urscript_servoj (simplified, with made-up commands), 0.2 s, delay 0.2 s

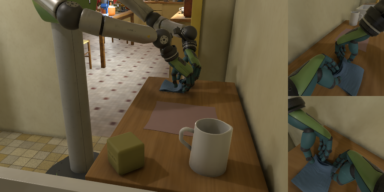R joints 65 3 -87 52 66 -45 28, 629 97 810, -21 11 -97, 87 47 -13, 21, tips 15 29 124, 21 65 125, 4 65 125, -13 65 122, -28 67 110. L joints 37 35 -44 77 69 -54 17, 596 160 816, -24 -46 -86, -96 23 14, 20, tips 15 -29 124, 21 -64 125, 4 -65 125, -13 -65 122, -27 -67 109. Camera 1149 -761 1183, -59 71 -39, 77 64 0
right: servoj([1.1421, 0.0498, -1.5185, 0.9052, 1.1532, -0.7941, 0.4954])
right: rq_move(199)
right: set_thumb([0.015, 0.029, 0.124])
right: set_index([0.021, 0.065, 0.125])
right: set_middle([0.004, 0.065, 0.125])
right: set_ring([-0.013, 0.065, 0.122])
right: set_little([-0.028, 0.067, 0.110])
left: servoj([0.6481, 0.6106, -0.7689, 1.3511, 1.2049, -0.9382, 0.3024])
left: rq_move(201)
left: set_thumb([0.015, -0.029, 0.124])
left: set_index([0.021, -0.064, 0.125])
left: set_middle([0.004, -0.065, 0.125])
left: set_ring([-0.013, -0.065, 0.122])
left: set_little([-0.027, -0.067, 0.109])

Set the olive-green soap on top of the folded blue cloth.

right: servoj([1.1945, 0.0637, -1.5275, 0.9228, 1.2025, -0.8219, 0.4900])
right: rq_move(133)
right: set_thumb([0.015, 0.016, 0.124])
right: set_index([0.021, 0.077, 0.125])
right: set_middle([0.004, 0.077, 0.125])
right: set_ring([-0.013, 0.079, 0.122])
right: set_little([-0.027, 0.081, 0.110])
left: servoj([0.6725, 0.6435, -0.7525, 1.3922, 1.2229, -0.9835, 0.3237])
left: rq_move(133)
left: set_thumb([0.015, -0.016, 0.124])
left: set_index([0.021, -0.078, 0.125])
left: set_middle([0.004, -0.077, 0.125])
left: set_ring([-0.013, -0.079, 0.122])
left: set_little([-0.027, -0.081, 0.109])
